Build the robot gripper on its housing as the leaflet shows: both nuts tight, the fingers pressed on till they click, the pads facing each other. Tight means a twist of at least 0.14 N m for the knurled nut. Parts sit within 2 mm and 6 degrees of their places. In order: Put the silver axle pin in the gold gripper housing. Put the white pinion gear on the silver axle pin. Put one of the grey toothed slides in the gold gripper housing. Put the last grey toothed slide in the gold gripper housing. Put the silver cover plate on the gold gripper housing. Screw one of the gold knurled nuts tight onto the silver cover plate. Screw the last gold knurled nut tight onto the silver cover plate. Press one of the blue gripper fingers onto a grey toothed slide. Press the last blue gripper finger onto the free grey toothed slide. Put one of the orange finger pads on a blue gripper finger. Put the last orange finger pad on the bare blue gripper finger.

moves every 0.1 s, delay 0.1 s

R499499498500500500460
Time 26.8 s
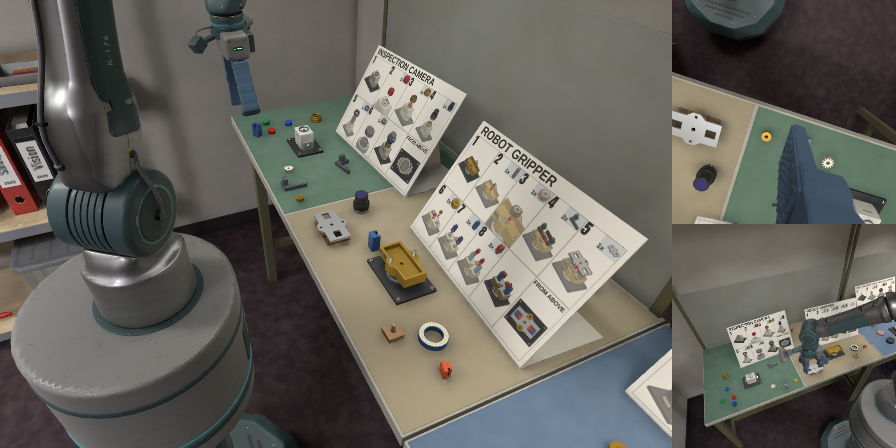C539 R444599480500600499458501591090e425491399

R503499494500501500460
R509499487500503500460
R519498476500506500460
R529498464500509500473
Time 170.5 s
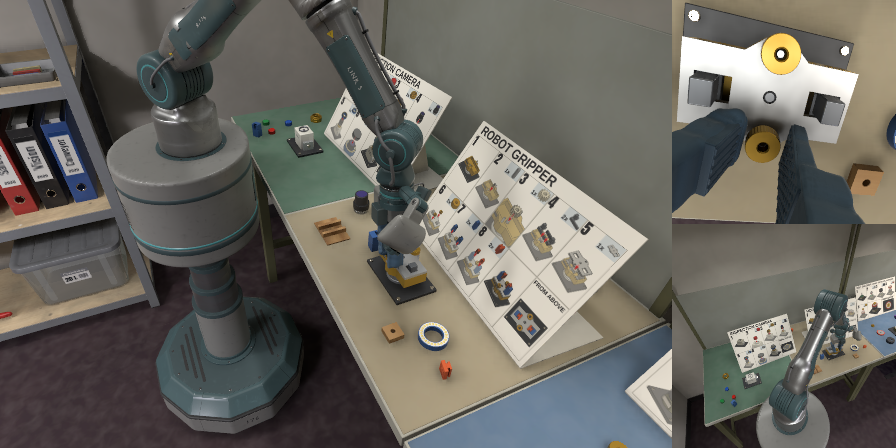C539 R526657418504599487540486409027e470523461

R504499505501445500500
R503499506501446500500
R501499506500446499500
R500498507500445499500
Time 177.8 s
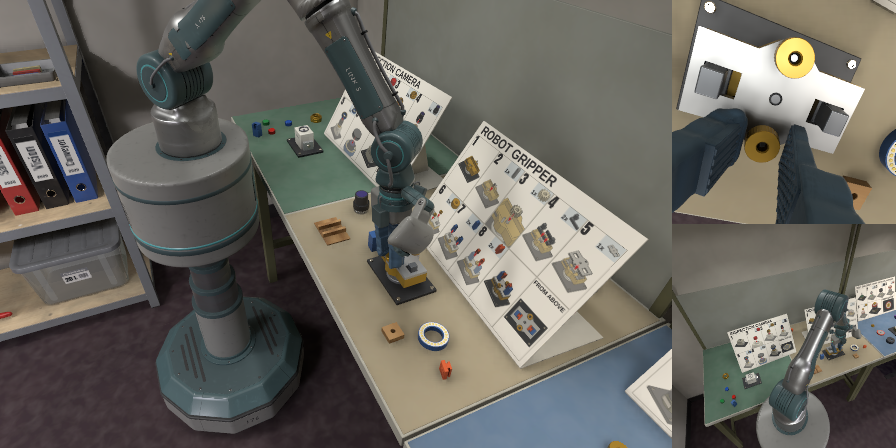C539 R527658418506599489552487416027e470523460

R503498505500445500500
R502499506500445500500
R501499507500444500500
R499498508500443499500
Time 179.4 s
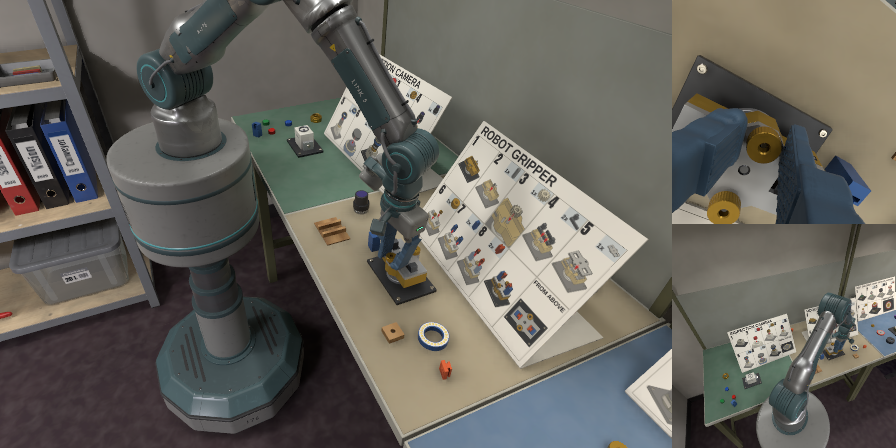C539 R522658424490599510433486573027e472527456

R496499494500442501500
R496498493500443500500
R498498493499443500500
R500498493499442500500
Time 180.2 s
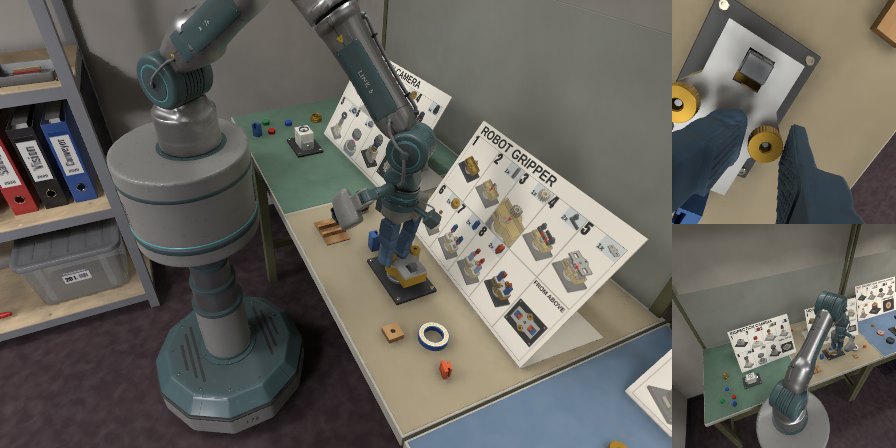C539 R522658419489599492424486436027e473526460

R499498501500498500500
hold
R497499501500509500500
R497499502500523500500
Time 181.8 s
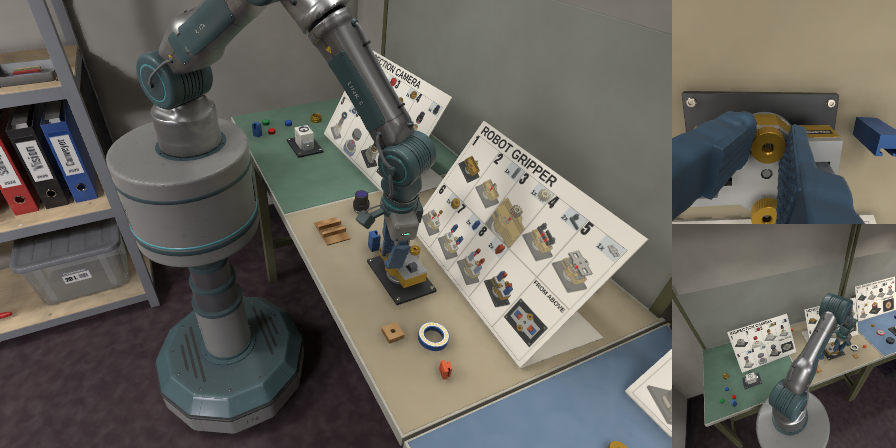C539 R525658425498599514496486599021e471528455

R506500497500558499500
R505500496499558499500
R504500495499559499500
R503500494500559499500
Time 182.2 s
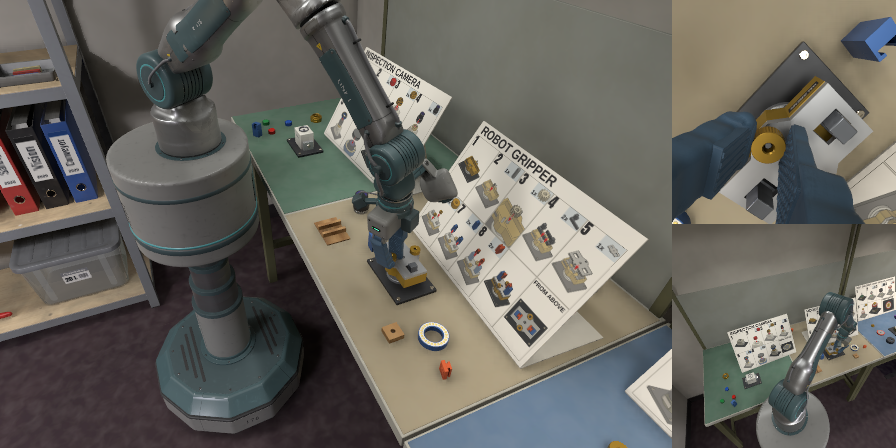C539 R527658423510599509579487560021e468524456

R502500493500558499500
R500500493499558499500
R499500493499557499500
R498500496500555499500
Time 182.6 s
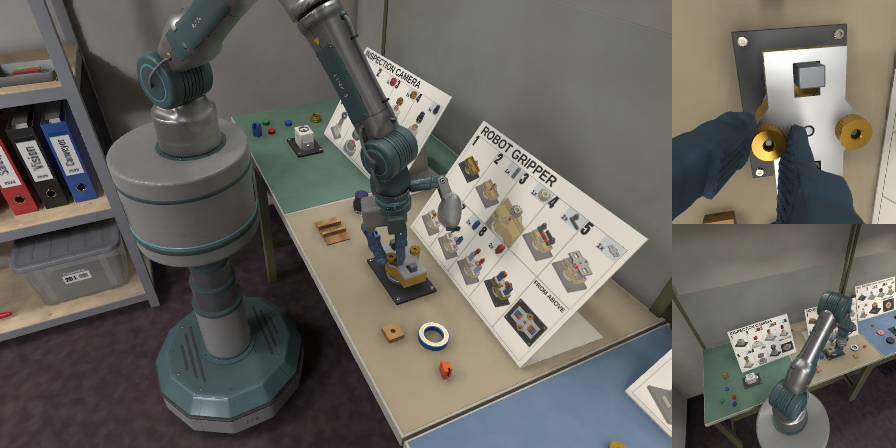C539 R528658421513599499599487492020e468523457

R498500497500554500500
R498499497500554500500
R497499498499554500500
R496500497499555499500
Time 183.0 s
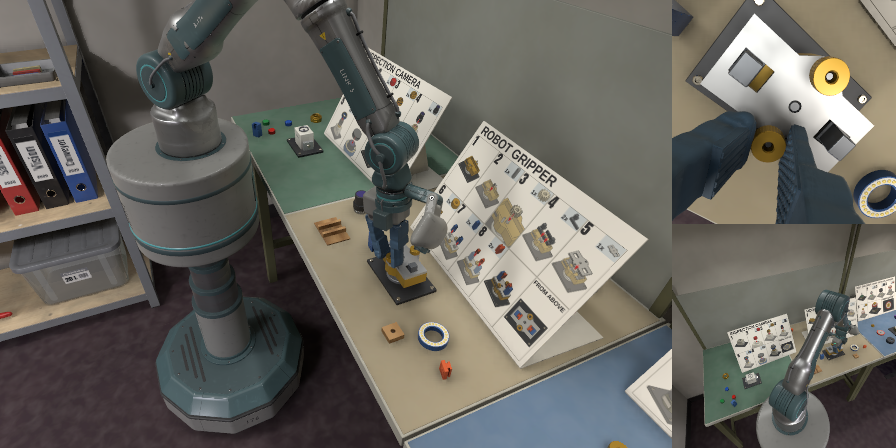C539 R527658419508599491565488425021e469522460

R496500497499554499500
R496500498499546500500
R496500499499534500500
R497500499499519500500
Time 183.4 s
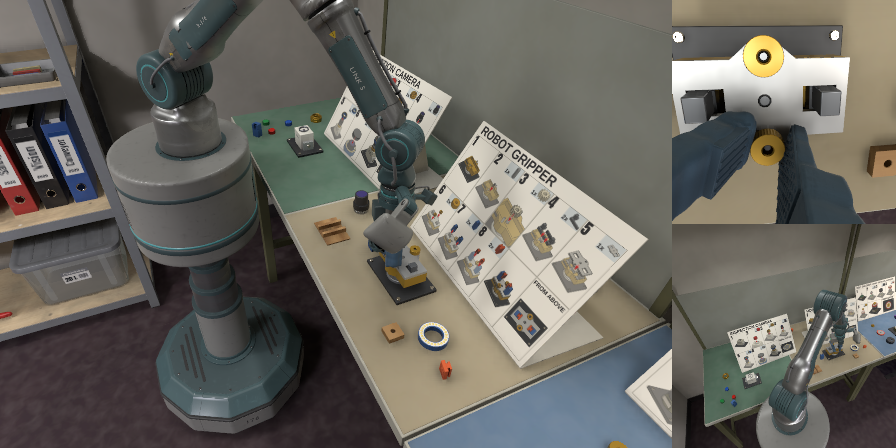C539 R525658418499599486498486401021e471524461

R498500499500508500500
R499500499500502500500
hold
R499500499500500499515
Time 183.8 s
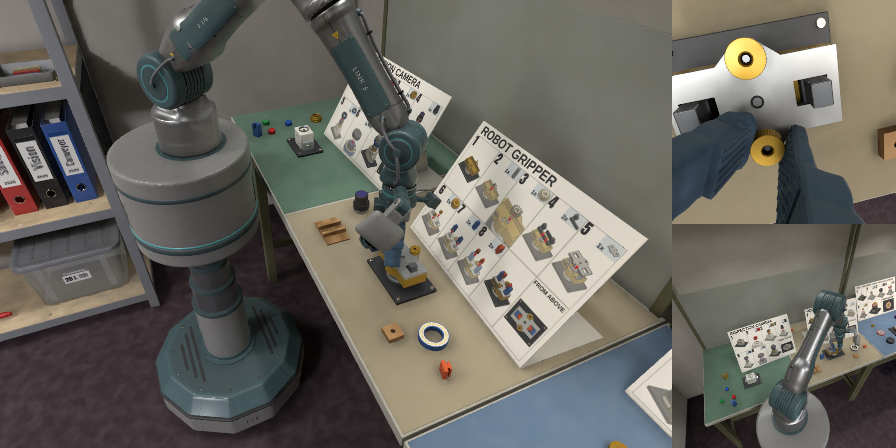C539 R525658418498599487492486401021e471524461

R499500499500500499506
hold
hold
hold
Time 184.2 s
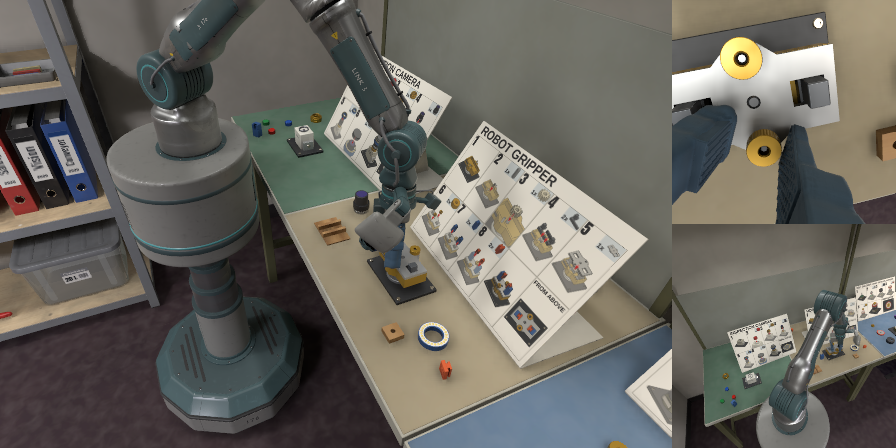C539 R525658418499599487492487401027e471524461

R499498502
hold
hold
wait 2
R498490500
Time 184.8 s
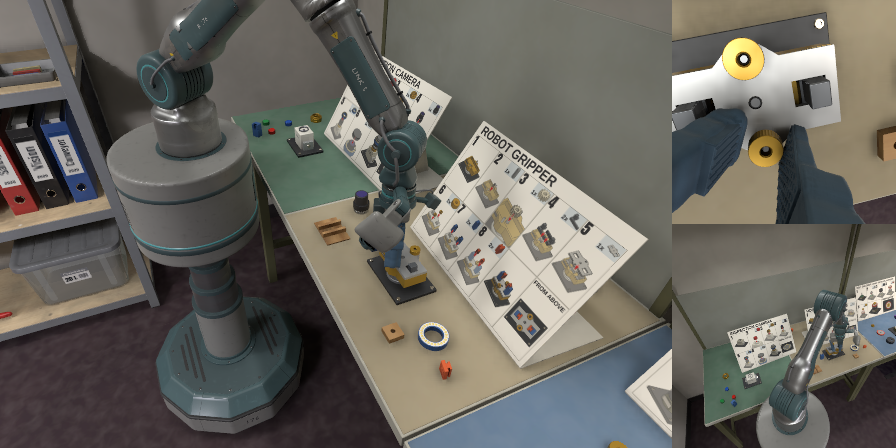C539 R525658418499599487492487401027e471524461

R498481500500500500508
R498474502499498500500
R498474507500494500500
R498480516501484501500
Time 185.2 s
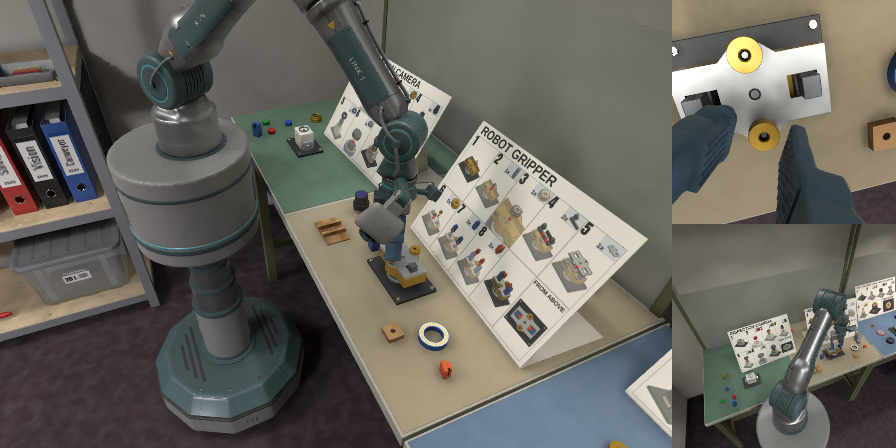C539 R525652418499599486493486401035e469520463

R497487523501472502500
R496493527502461503500
R496495527502455504500
R496498525502453504500
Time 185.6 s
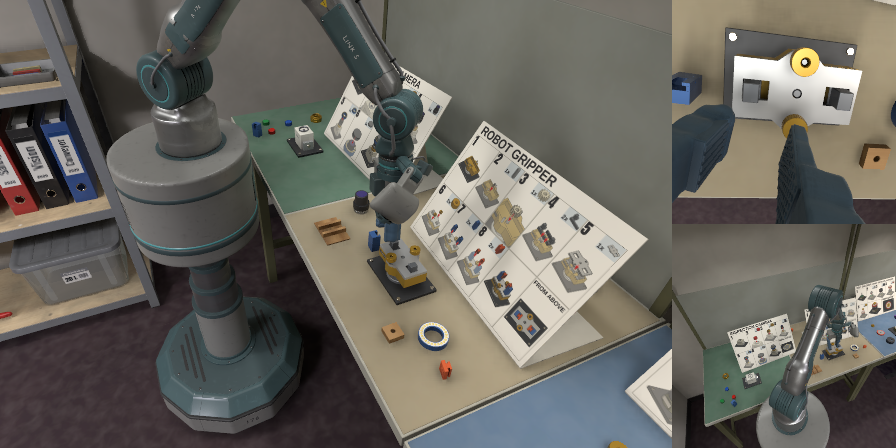C539 R524646428501599489538489408035e465514469

R497499525502453503500
R497501524502452503500
R496504523502452503500
R496508522502452502500
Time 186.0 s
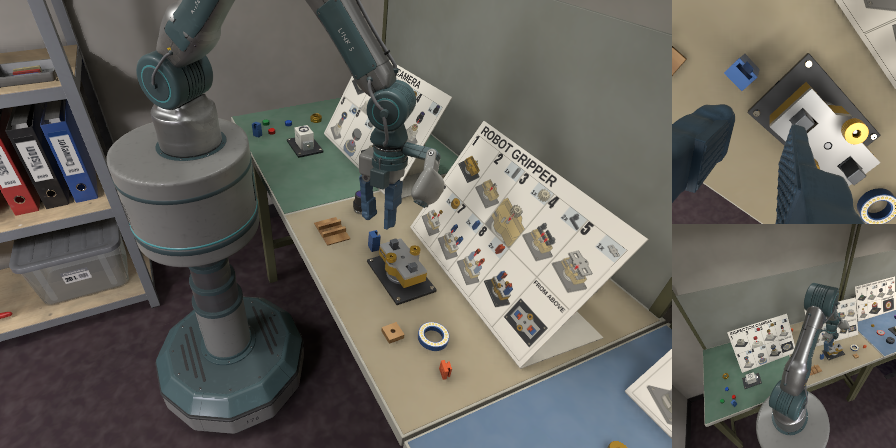C539 R523646437503600492584493446035e464512472

R496512521502453502500
R496518518502457503500
R497523514502463503500
R498522509503475503500
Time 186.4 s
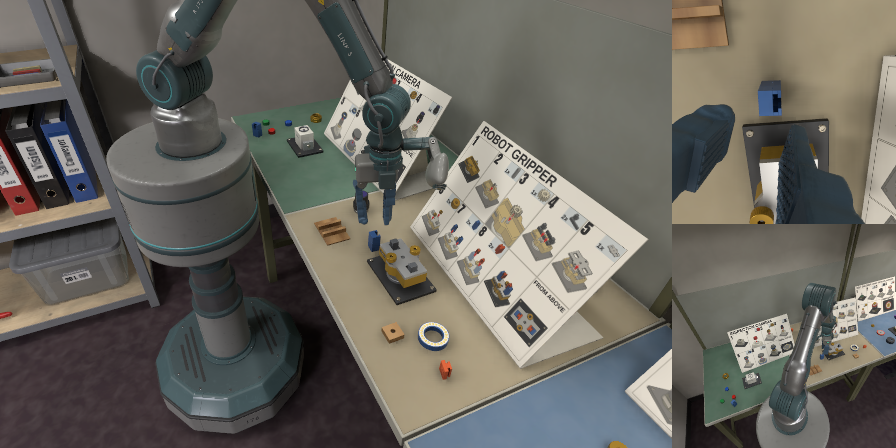C539 R522652445503600497599498510035e466513473

R498517504502487502500
R498509501
hold
hold
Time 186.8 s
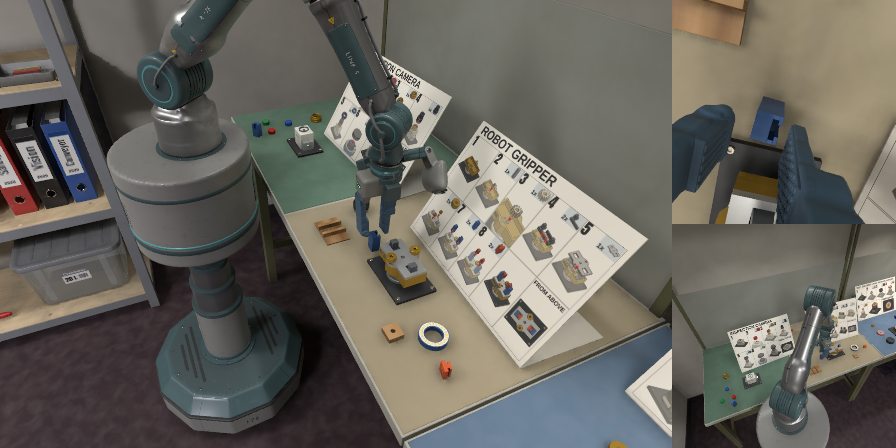C539 R522660448500600500594500534035e471518471

R499498501500500500500
R499499501
hold
hold
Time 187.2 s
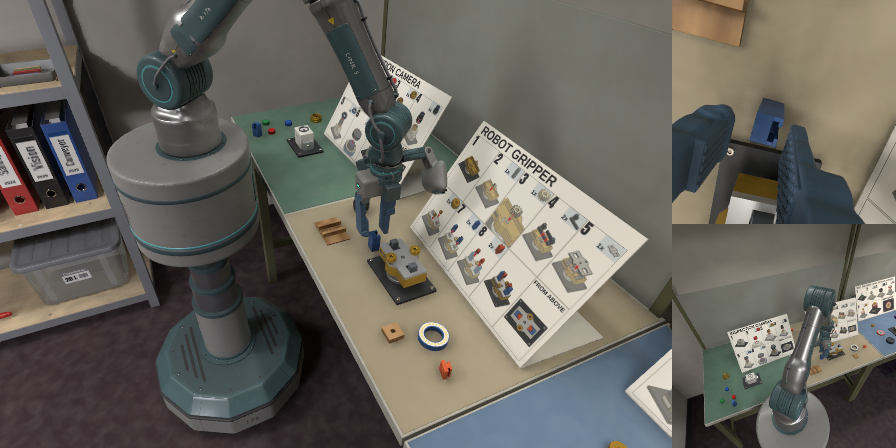C539 R522660448500600500594500534035e471518471

R497506501
R497513502
R497516502500501500500
R497515501
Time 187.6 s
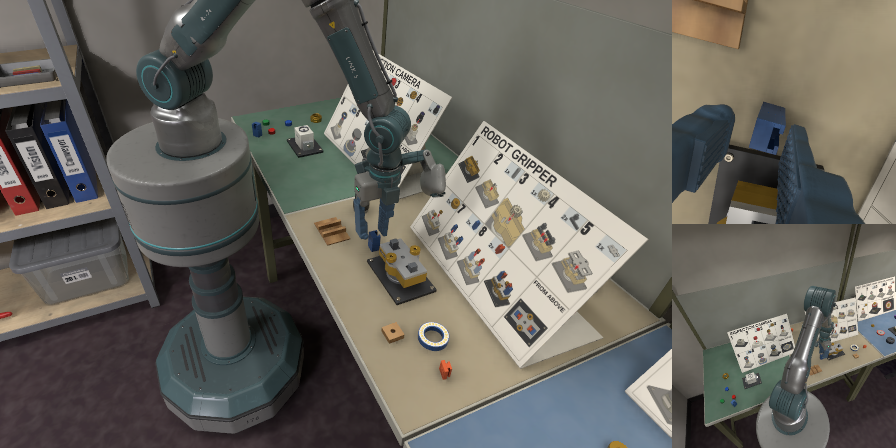C539 R521663448500600500594500534035e472520471

R496511500
R496508499
hold
R499500500
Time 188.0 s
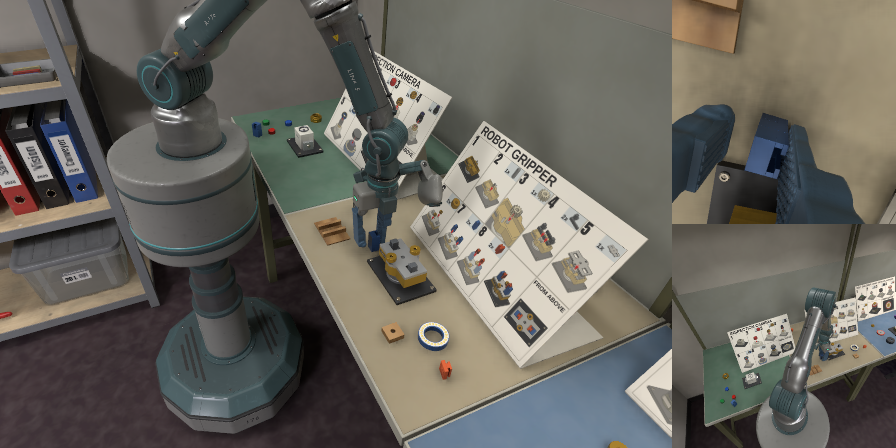C539 R520668448499600500594501534035e475523469

hold
R499499501500500500474
hold
hold
hold
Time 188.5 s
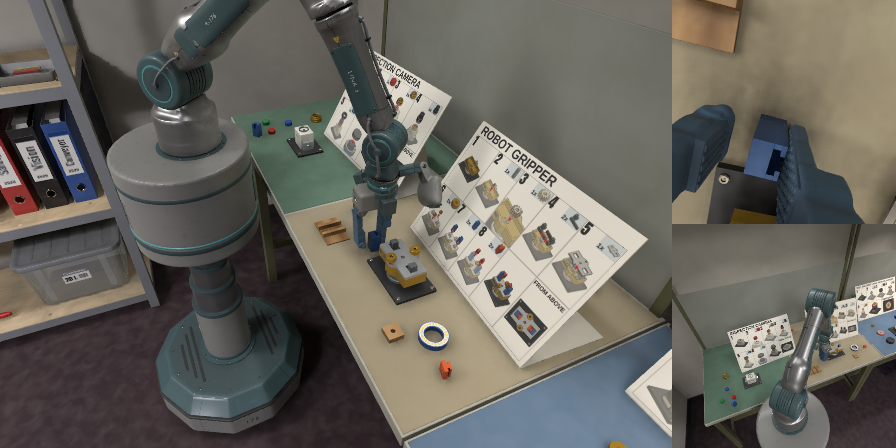C539 R520669448499600500594501533029e475523469

hold
hold
R498496500
R498493500
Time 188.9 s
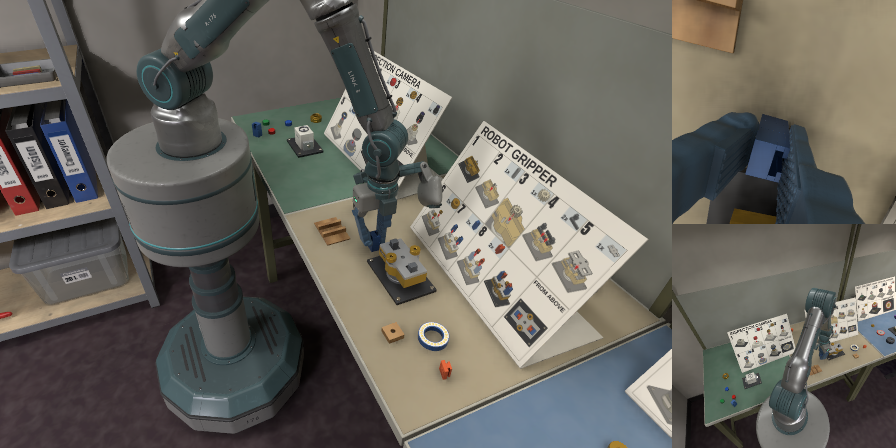C539 R520669448499600500594501534019e475523469

R499491501
R499492501
R499493501
R499496500
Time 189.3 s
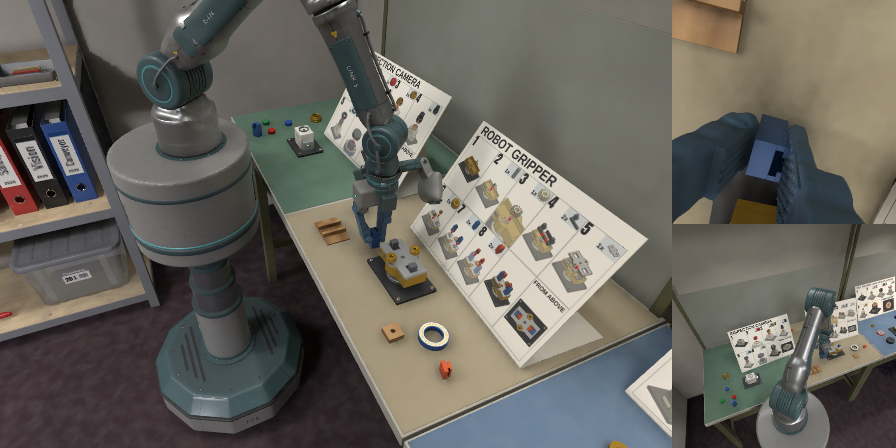C539 R520666448500600500594501534019e474522470

hold
hold
hold
R499490500500503499500
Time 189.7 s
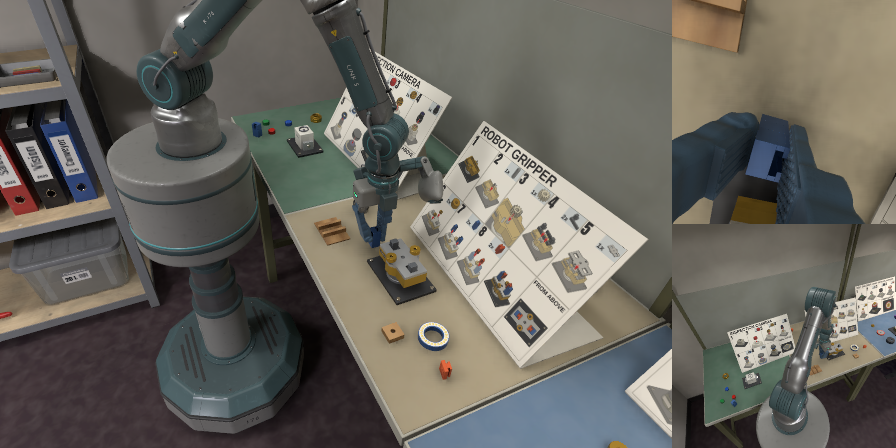C539 R520666448499600500594501533019e474521470

R499481500499508498500
R500472499499520498500
R500469497500531498500
R502470495501537499500
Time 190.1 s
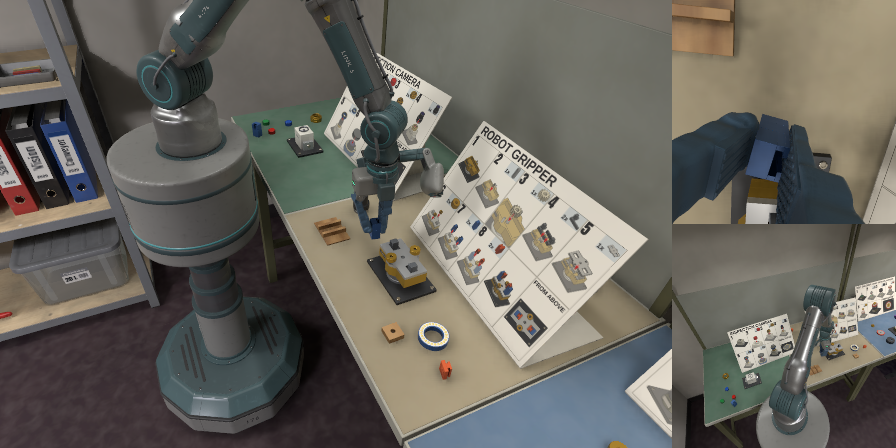C539 R521658448502600499599498514019e470517472

R502474493501539499500
R504478491500540499500
R505481487500540500500
R507487484501540500500
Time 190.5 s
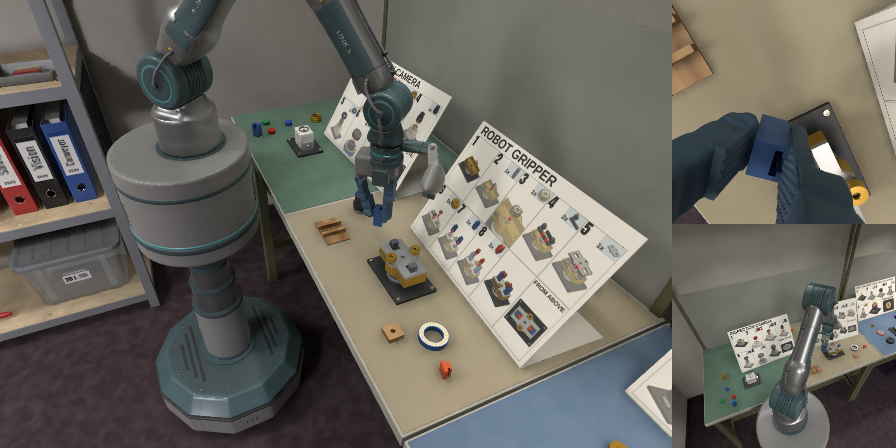C539 R522648444502600498590497457019e464512473

R508493480501540500500
R510499477500538500500
R510503477500534501500
R508508482500524501500
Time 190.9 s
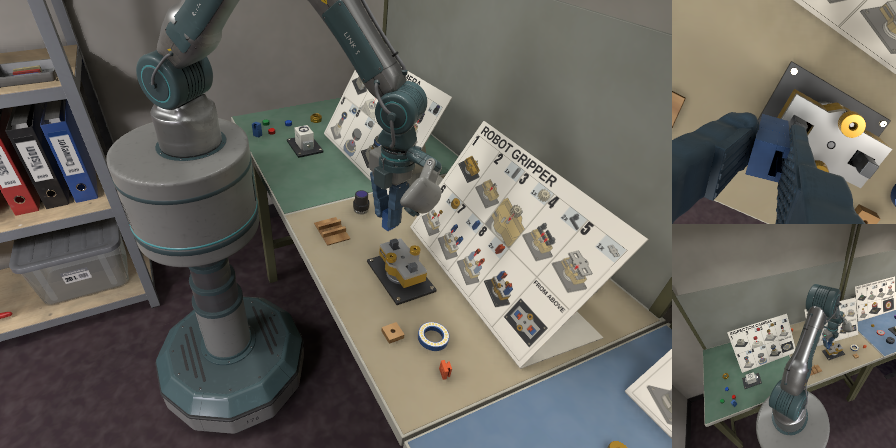C539 R527646435501600499553498415019e466514470

R504510489500513501500
R501507495
hold
R499499501500500499500
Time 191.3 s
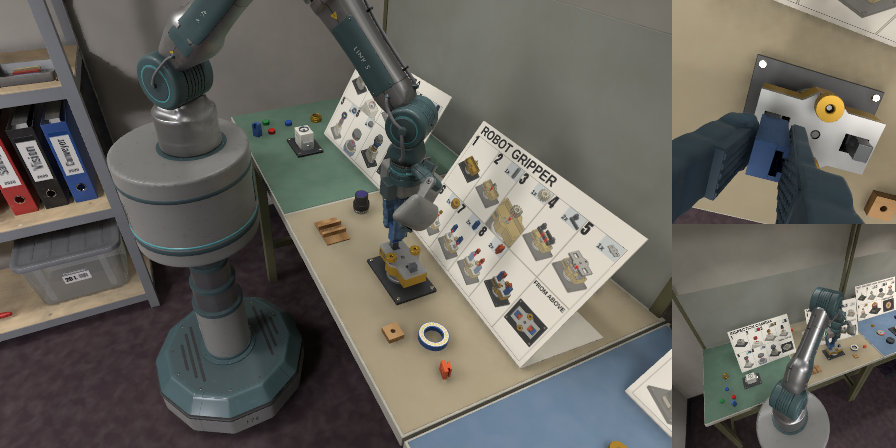C539 R529650431499600499538499408019e469519466

R499498501
hold
R498499500
R498501501
R498503501
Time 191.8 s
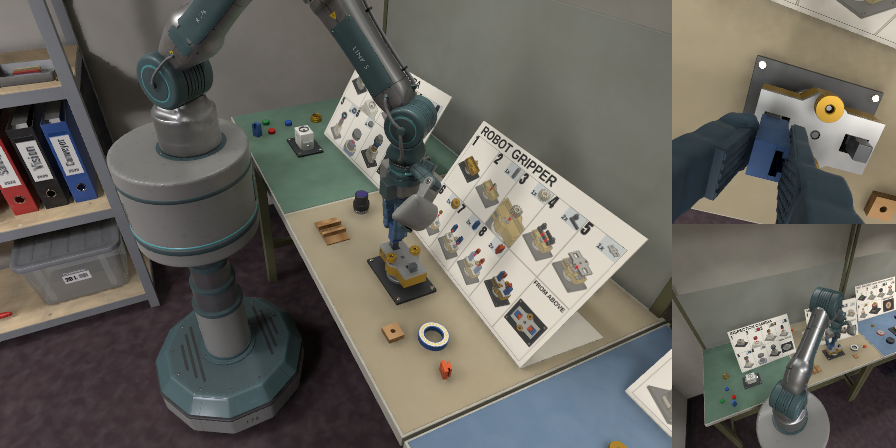C539 R529650431499600499538499407019e469519466

R498503501
R498503501
R498504501
R499506501
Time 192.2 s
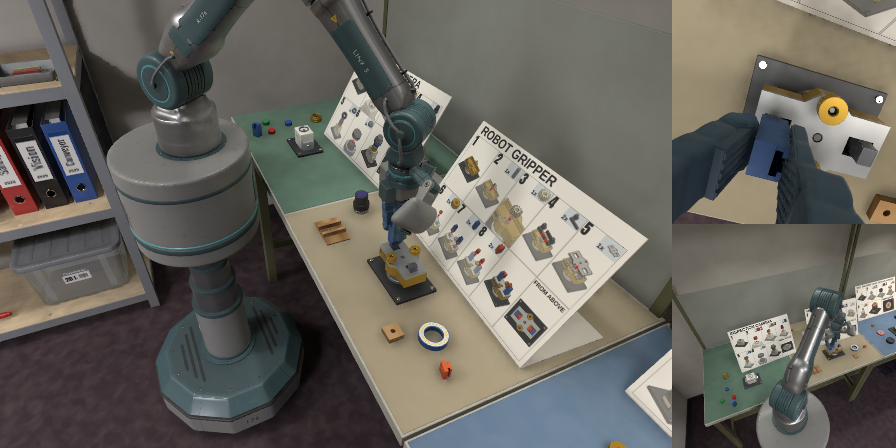C539 R528652431499600499538499407019e470520465

R499506500499499500500
R499504500
R499502501500500500500
hold
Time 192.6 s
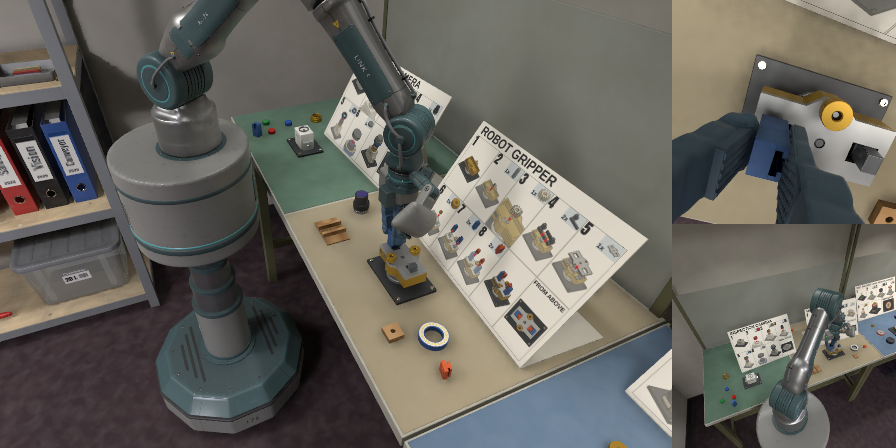C539 R528654431499600498539499408019e471521465

hold
R499499501
R498497501
hold
hold
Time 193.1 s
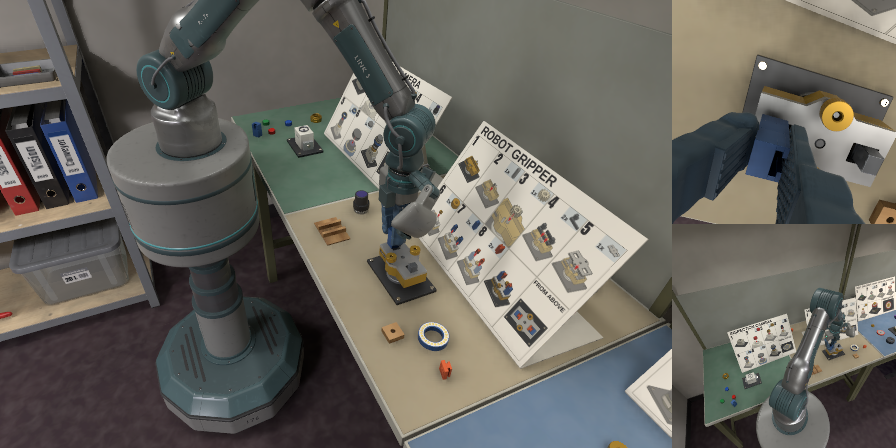C539 R528654431499600499538499408019e471521465

R499497500
hold
hold
R499497501500500500514
R499497501500500500511
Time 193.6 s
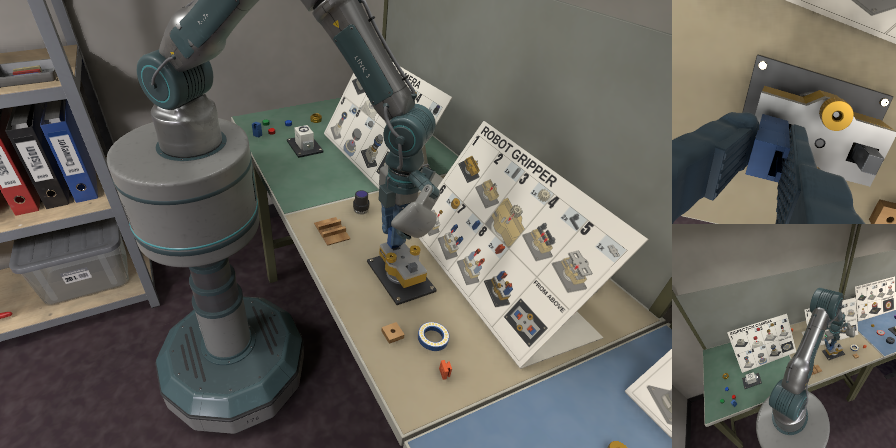C539 R528654431499600499538499408019e471521465

hold
hold
hold
hold
R499491499
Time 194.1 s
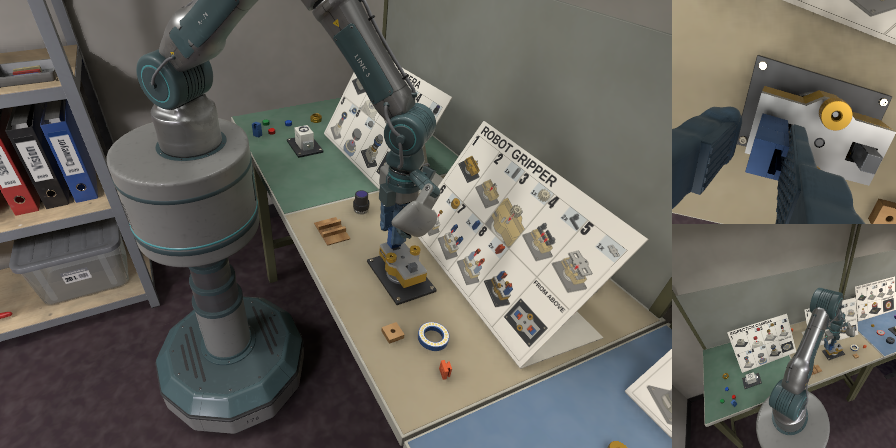C539 R529653431499600499538499408030e471521465

R499482499500500499505
R499470499499500498500
R499464500498500498500
R499468500497500496500
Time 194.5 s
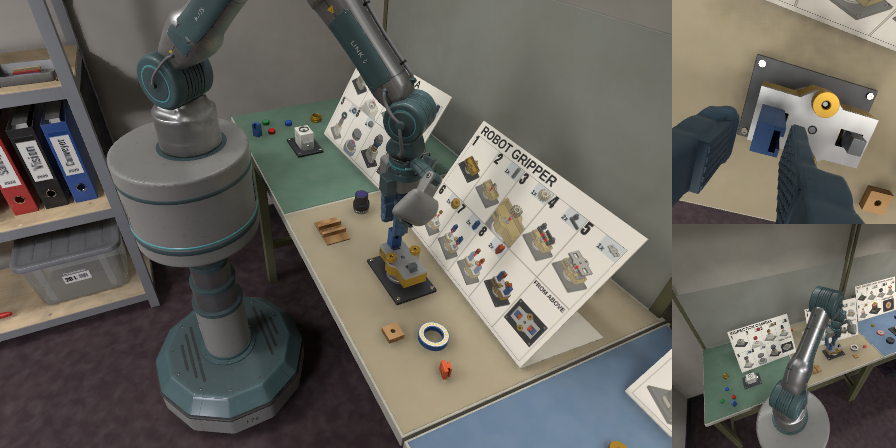C539 R529645431501600498538498408035e468518466

R500478500497500494500
R500488500
R499495500
hold
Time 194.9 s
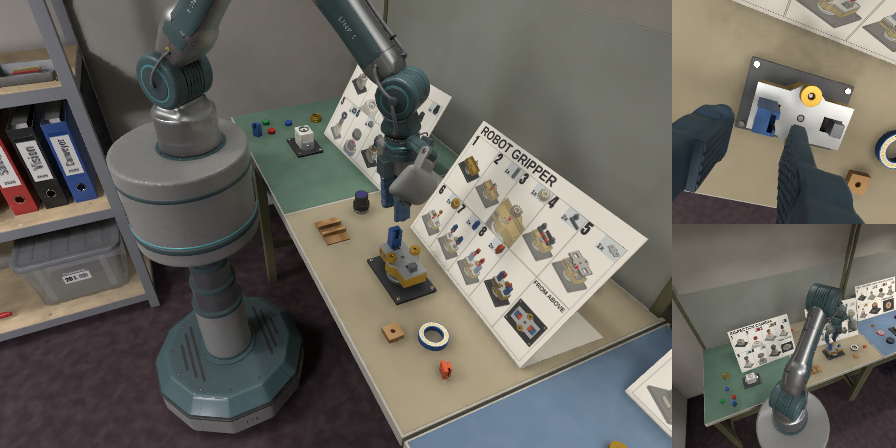C539 R529637431506600495538493408035e462511470

hold
hold
B498493500
B494480500
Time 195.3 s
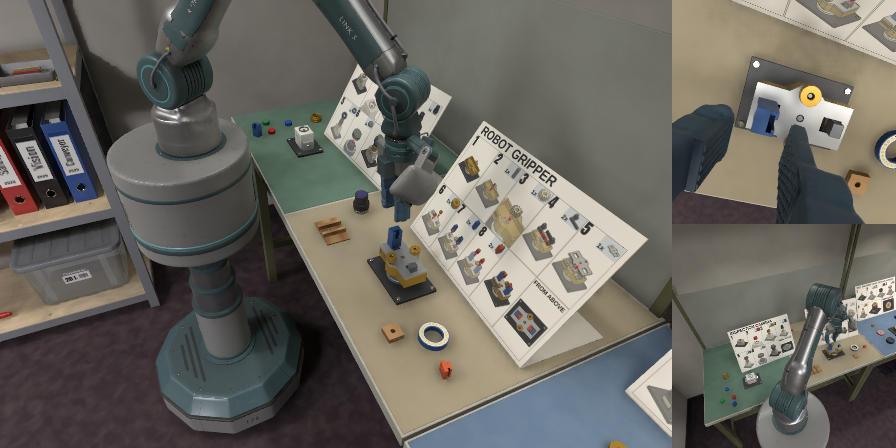C539 R529637430506600495538493408035e462511470

B490465500
B487453500
B485445500
B484442500
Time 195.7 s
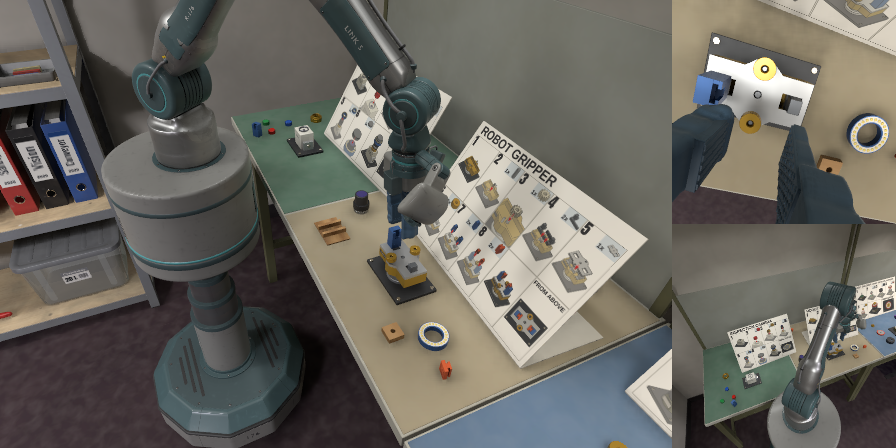C539 R532637411506600495538493408035e465512450

B484443500
B485448500
B488457500
B492469500
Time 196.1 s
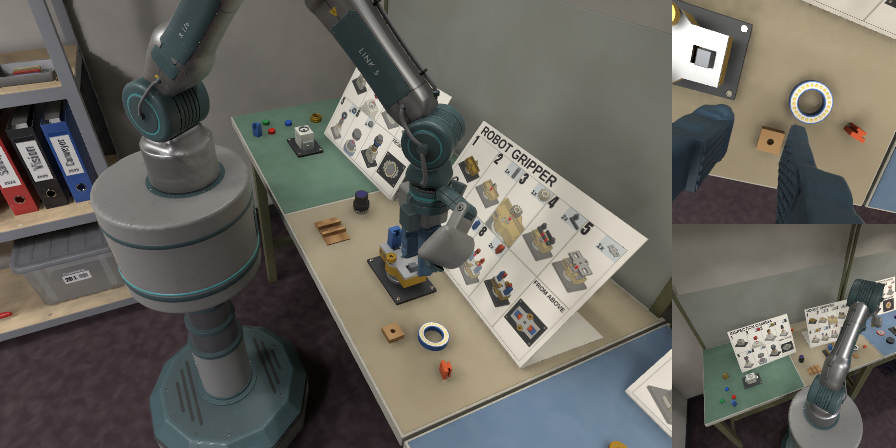C539 R535638391506600495538493408035e468511433

B496484500
hold
hold
hold
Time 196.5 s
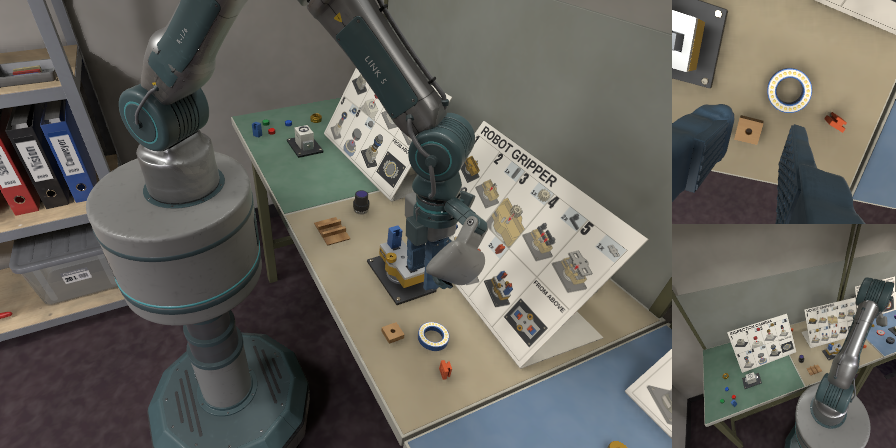C539 R537637385506600495538493408035e469511424

hold
hold
hold
hold
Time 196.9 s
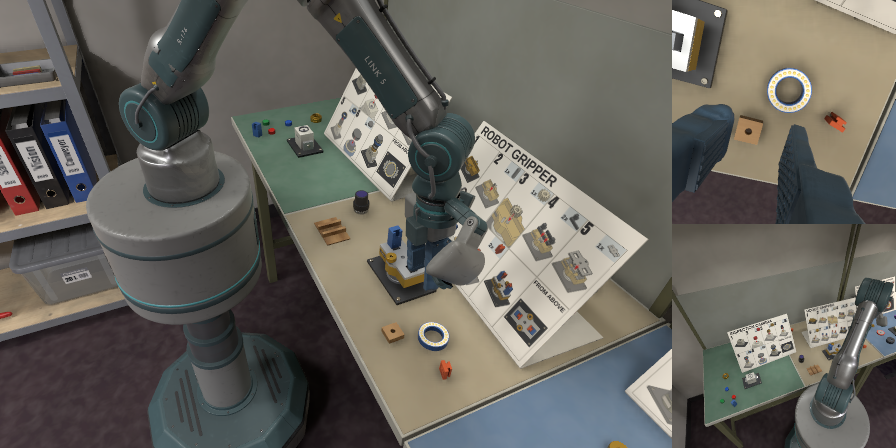C539 R537638385506600495538493408035e469512424

R498499509498494500500
R496499520495487500500
R495499536492477499500
R493500548491468499500
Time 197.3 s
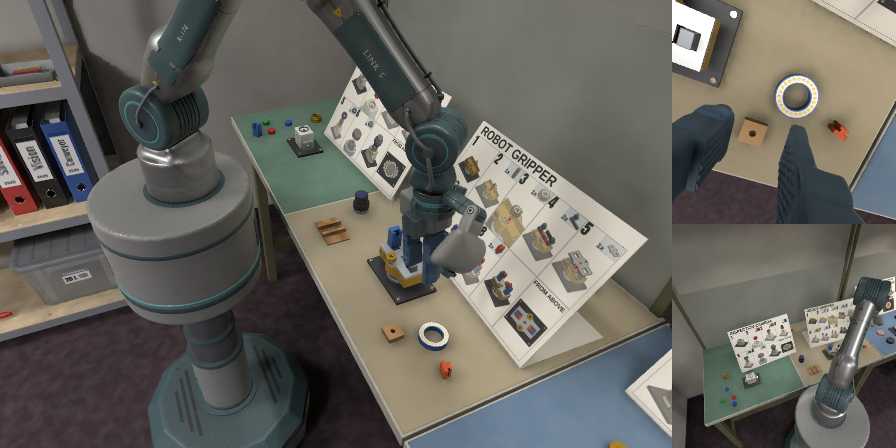C539 R536638393508599490554487417035e468508430

R492501558490460498500
R491501563489456497500
R491501566490455497500
R490502567492455497500
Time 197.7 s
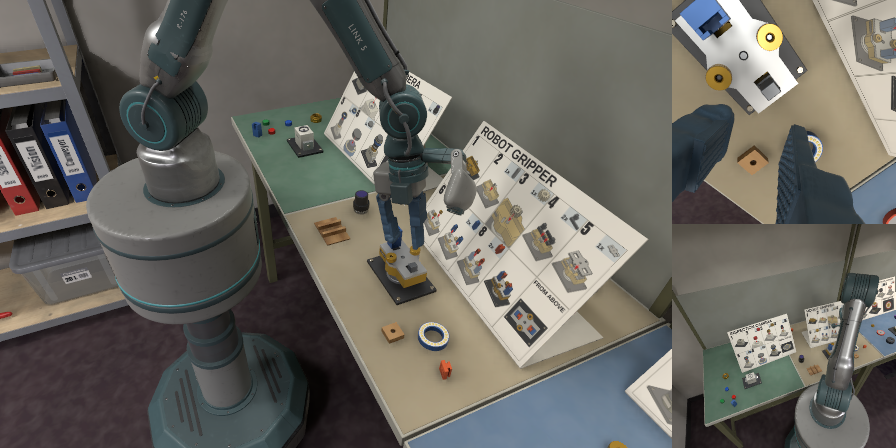C539 R533638415518597483588476459035e464503440

R490503568494454496500
R489503568495454495500
R487504569496455495500
R486506569497456495500
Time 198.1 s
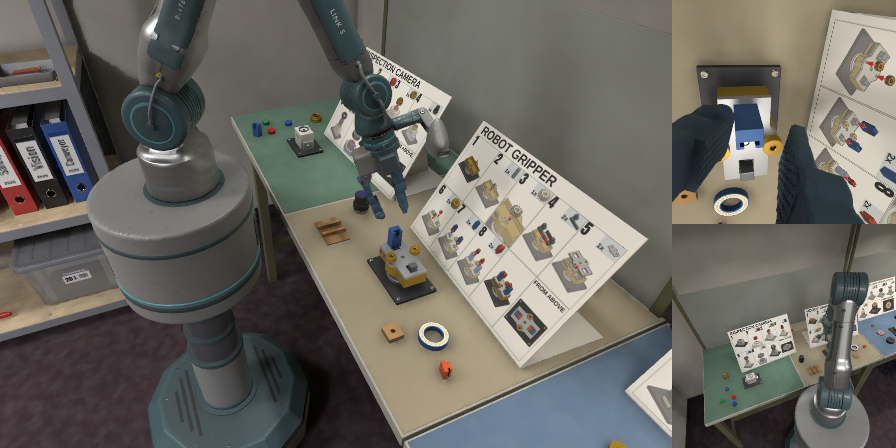C539 R530639442533594490592470524035e458499452

R484508570499456495500
R481509570499456495500
R478510570499456496500
R476510568499456496500
